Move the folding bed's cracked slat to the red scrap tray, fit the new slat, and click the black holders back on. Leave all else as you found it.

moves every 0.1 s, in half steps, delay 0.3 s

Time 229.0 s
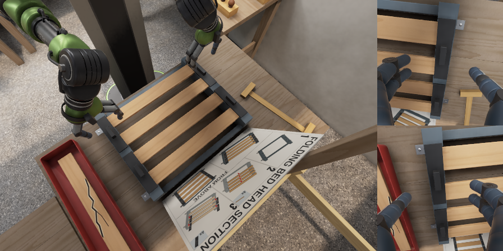C569 R440644306506600504577492564089t500447645i512552647m488552647e390593376 L519644370495600495576507564089t500554645i512448647m488448647e487589445

hold
hold
hold
hold
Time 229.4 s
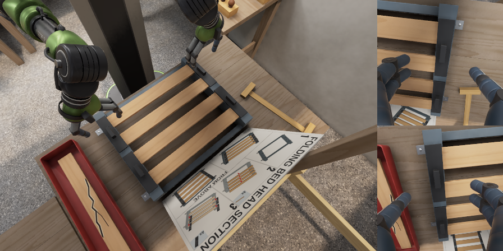C569 R440642306506600505577492564089t500446645i512553647m488552647e390593376 L519642371495600496576507564090t500554646i512447647m488448647e487589445

hold
hold
hold
hold
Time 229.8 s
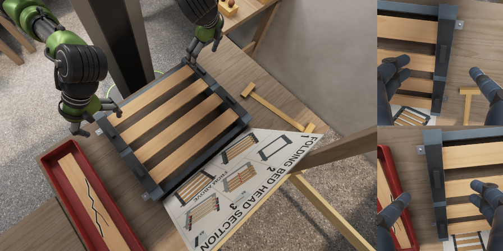C569 R440642306506600505577492564089t500446645i512553647m488552647e390593376 L519642371495600496576507564090t500554646i512447647m488448647e487589445

hold
hold
hold
hold
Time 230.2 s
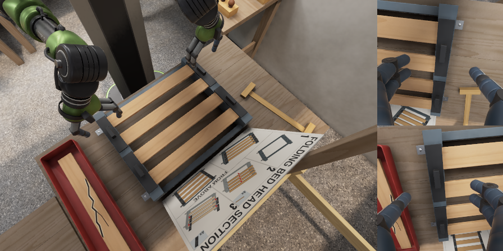C569 R440642306506600505577492564089t500446645i512553647m488552647e390593376 L519642371495600496576507564090t500554646i512447647m488448647e487589445

done
